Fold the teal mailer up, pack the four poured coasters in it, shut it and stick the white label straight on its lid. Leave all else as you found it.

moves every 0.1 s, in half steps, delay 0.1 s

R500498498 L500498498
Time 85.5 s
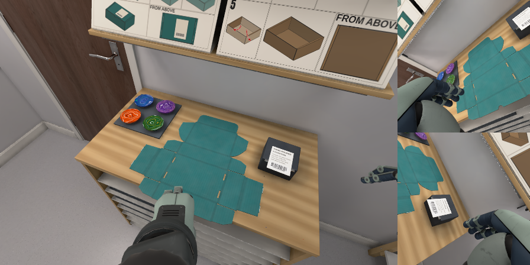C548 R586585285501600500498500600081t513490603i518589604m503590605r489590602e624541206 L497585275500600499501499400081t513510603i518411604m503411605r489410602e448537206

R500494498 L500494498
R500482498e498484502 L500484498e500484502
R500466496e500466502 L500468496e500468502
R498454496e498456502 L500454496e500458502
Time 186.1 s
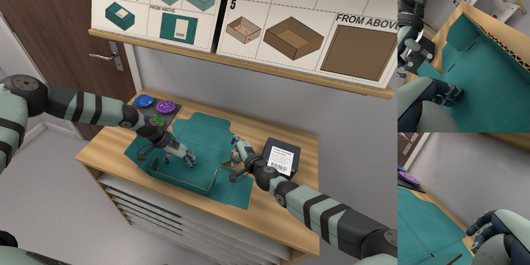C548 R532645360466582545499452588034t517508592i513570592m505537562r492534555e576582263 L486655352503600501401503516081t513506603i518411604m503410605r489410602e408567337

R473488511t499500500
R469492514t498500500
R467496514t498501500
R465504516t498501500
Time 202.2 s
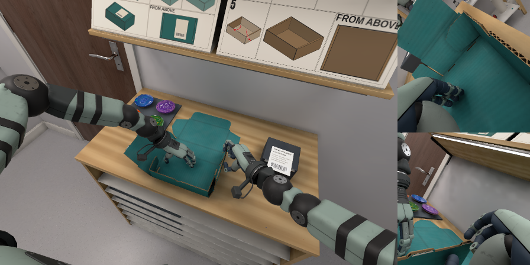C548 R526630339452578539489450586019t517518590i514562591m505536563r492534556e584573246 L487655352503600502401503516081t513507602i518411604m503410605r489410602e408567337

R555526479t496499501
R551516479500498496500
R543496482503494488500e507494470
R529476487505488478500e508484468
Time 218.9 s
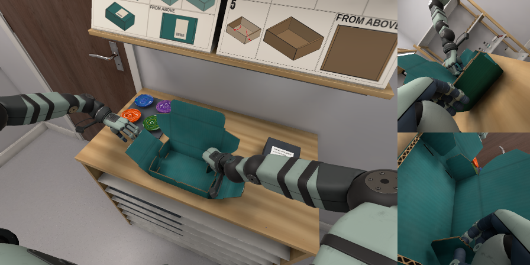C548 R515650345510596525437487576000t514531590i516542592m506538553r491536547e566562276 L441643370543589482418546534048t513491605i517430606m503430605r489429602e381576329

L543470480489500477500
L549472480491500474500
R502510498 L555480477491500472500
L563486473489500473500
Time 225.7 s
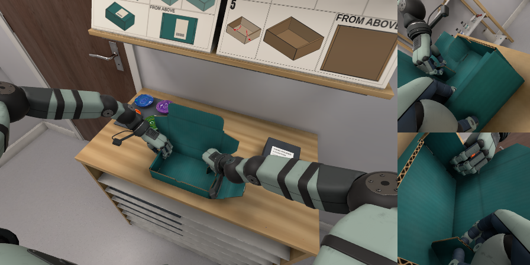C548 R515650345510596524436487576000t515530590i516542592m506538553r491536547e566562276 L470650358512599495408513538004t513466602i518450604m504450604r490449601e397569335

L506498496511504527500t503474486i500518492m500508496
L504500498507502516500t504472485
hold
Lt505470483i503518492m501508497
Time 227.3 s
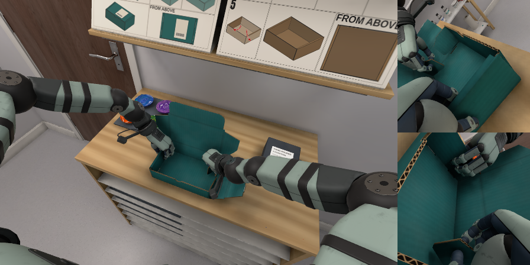C548 R515651345510597524436487576004t515526591i516545593m506538552r491536547e566563276 L471650357497600501408497540003t513467603i517451604m502451604r490451601e402565336

Rt499494500i499509499r501499504 Lt504468480m502510495r500503499
Rt500499499m499500507r501499505
Rt500502500m499501511
R504506498t500503500r500499504
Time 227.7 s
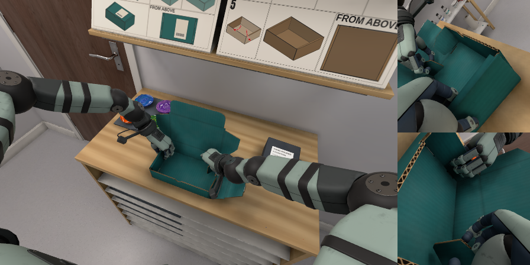C548 R514650345510596525436487576015t514518591i514556592m505536557r492534553e566562276 L471650357497600501408497540003t513467603i517451604m504451604r489451601e402565336

Rt500503500m500502510
Rt500503500m500502508
R506510498
hold
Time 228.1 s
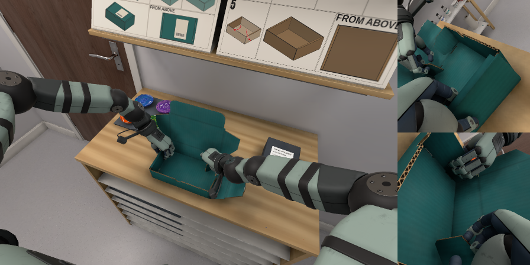C548 R514649345509596525436487576013t514522591i514556592m505537564r492533555e566562276 L471650357497600501408497539003t513467603i517451604m505451604r489451601e402565336

R506510498m499501505
Lr501504499
R506510498m500499503
R506498498
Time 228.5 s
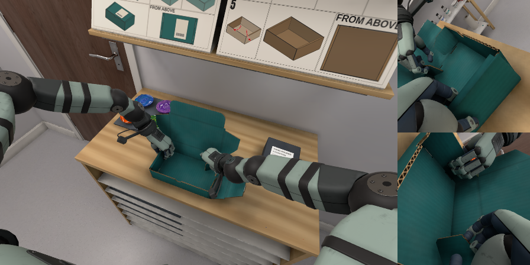C548 R514649345509596525436487576012t514523591i514556592m505538565r492533555e566562276 L471650357497600501408497539003t513467603i517451604m505451604r490451601e402565336

R506476498m500499502
R504456498m500500502
R500444498m500500498
R482444495500502506500m500500497
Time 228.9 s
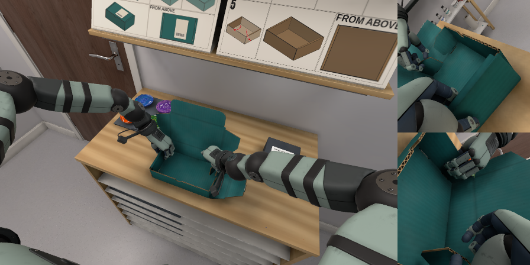C548 R515643345510597524436487576012t514523591i514556592m505537567r492533555e567556274 L471650357497600501408497540003t513467603i517451604m505451604r490451601e402565336

R453446488501504514500m500500496
R427458480503504522500e498500502
R409474474505506528500m500500498e495518512
R400488471503508530500e487528523 Lm499511494r500505498
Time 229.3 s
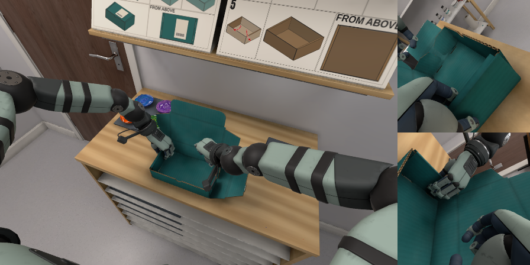C548 R503633342499597526440479578012t514523591i514556592m505537563r492533555e566555274 L471650357497600501408497540003t513467603i517451604m505451604r490451601e402564336

R398490471503506530500e483536527
R419492476503504524500e485532523
R461496488503502512500e491516512
hold
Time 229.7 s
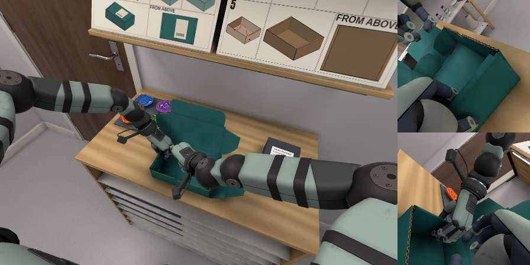C548 R484631337482594528449467579012t514523591i514556592m505537562r492533555e563560278 L471650357497600501408497540003t513467603i517451604m502451603r490452601e402564336

hold
hold
Rt503501501i500502501m500500501
Rt521512502i499513507m499502514r500500506
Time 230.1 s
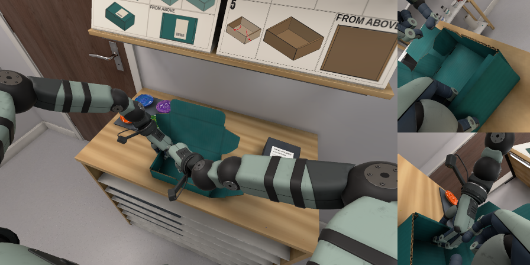C548 R484632337482594528449466579012t514523591i514556592m505537562r492533555e563560278 L471650357497600501408497540003t513467603i517451604m502451603r490452601e402564336

Rt536527495i500538505m498522537r499507528
Rt538542484i505555494m498566538r496541545 Lt503468481i499519491m502510495
Rt521549473i507545488m499584515r494578528
Rt499544472i507525487m500573487r495579503
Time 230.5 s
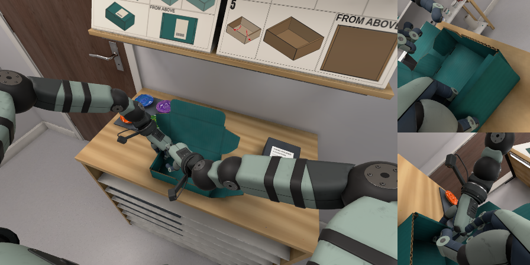C548 R484632337482594528449466579023t554552585i516601596m503573606r490550594e563560278 L471650358497600501408497540003t513467603i518451604m503451603r490452601e402564336

Rt491527482i505508493
Rt492511493i501500500m501512489
Rt496495505i496484513m500484510r500497502
Rt494481511i493456522m499440516r502459514
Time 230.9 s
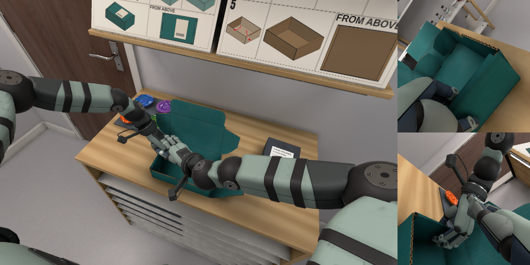C548 R484632338482594528449466579023t550586563i521615587m504627587r486617587e563560278 L471650358497600501408497539003t513467603i519451604m505451603r490452601e402564336

Rt486469511i494432517m501415490r505425497
Rt475462502i497440507m502429466r505427469
Rt476469495m503464462r504455458
Rt482479494r501486471
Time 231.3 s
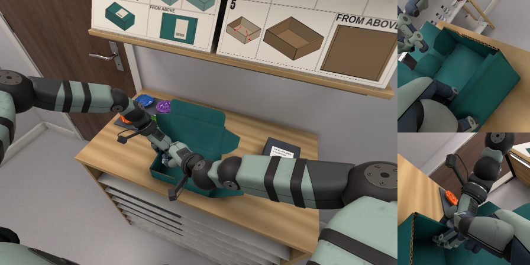C548 R484632338482594528449466579000t532554573i514549607m505540577r490539578e563560278 L471650358497600501408497539003t513467603i519451604m505451603r490452601e402564336

Rt491489496i500495499r501498490
Rt496496498m500500496r500499495
R484500503t499498499r500500496
R454504510t499499499 Lm499511494r501505497
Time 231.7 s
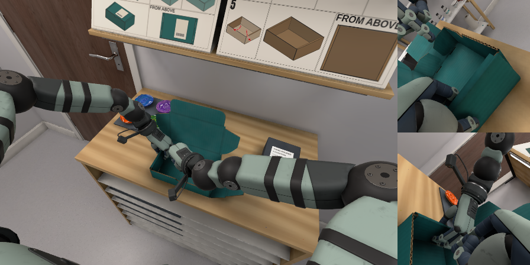C548 R484632338482594528449466579000t519538568i514540605m505537564r492533558e562560279 L471650358497600501408497539003t513467603i519451604m505451603r490452601e402564336

R431506517502498500500m500500499
R425506522502496500500
R437514517
R458528510 Li498518491m502510495r500504498
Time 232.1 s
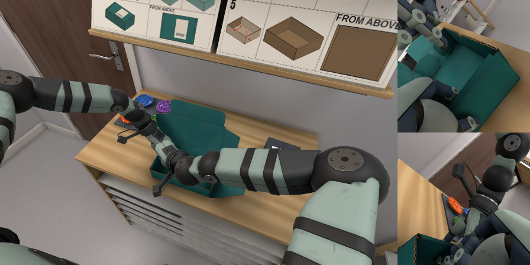C548 R470633342481594529448466578000t518537567i515539604m505537563r491533556e550562288 L471650357497600501408497540003t513467603i519451604m502452603r490452600e402564336

R478532503
R494528500
R502522498e502524500
R506520496
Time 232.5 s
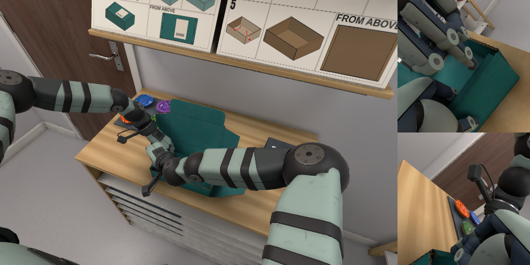C548 R466640343481594529448466578000t518537567i515539604m505537563r491533556e547567290 L471650357497600501408497540003t513467603i518451604m503451603r490452600e402565336

R508520494
R512530493
R512534493i500501500
Ri500501500
